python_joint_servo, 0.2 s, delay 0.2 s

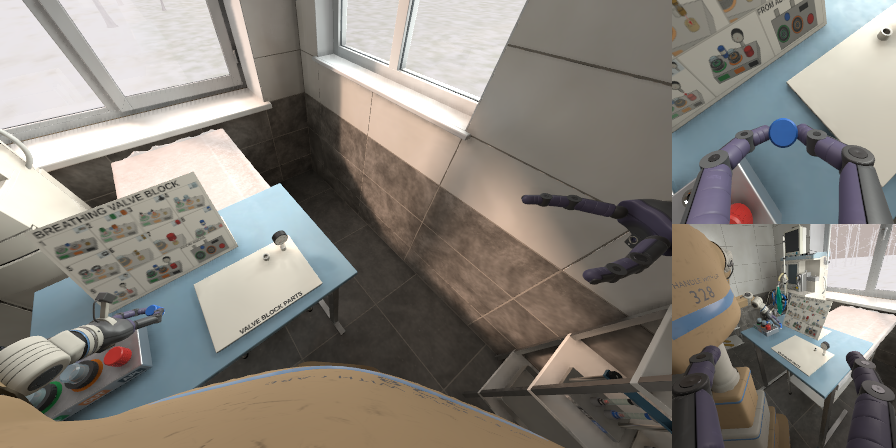R joints 21 78 -8 100 -70 66 132, 300 -304 470, -1 98 -19, 99 -2 -12, 126, tips 0 -74 146, 0 74 147. L joints -27 12 56 107 -70 -33 123, 242 507 117, 60 3 -80, 4 -100 0, 22, tips 0 19 145, 0 -19 146. Torso joints 755. Base. Camera 87 4 728, 62 4 -78, 7 -100 0
right.servo_j([0.358, 1.363, -0.143, 1.743, -1.218, 1.152, 2.303])
right.gripper.move(0.126)
right.move_thumb(0.000, -0.074, 0.146)
right.move_index(0.000, 0.074, 0.147)
left.servo_j([-0.465, 0.215, 0.983, 1.871, -1.213, -0.580, 2.144])
left.gripper.move(0.022)
left.move_thumb(0.000, 0.019, 0.145)
left.move_index(0.000, -0.019, 0.146)
torso.move(0.755)
base.move(0.000, 0.000, 0.000)

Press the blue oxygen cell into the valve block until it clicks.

right.servo_j([0.362, 1.363, -0.144, 1.743, -1.219, 1.151, 2.306])
left.servo_j([-0.677, 0.510, 1.074, 1.573, -1.220, -0.256, 2.105])
left.gripper.move(0.007)
left.move_thumb(0.000, -0.010, 0.130)
left.move_index(0.000, 0.024, 0.120)
torso.move(0.754)
